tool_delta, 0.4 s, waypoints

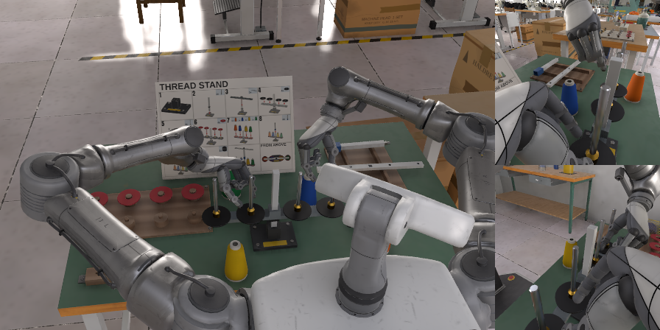R 183 844 978, 18 88 -44, -95 4 -32, 17, tips 15 27 134, 17 73 135, 7 47 80, -11 43 71. L -13 886 936, 43 80 -41, -71 1 -71, 16, tips 15 -28 134, 17 -74 135, 7 -47 80, -11 -43 72. Base. Camera 1028, -1 64 77, 100 1 0

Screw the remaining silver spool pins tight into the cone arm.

R501491553505504484499t500500500i500500500m499500500r500500500 L501500505500500500499t500499500i500501500m500500500r500500500 B500500500
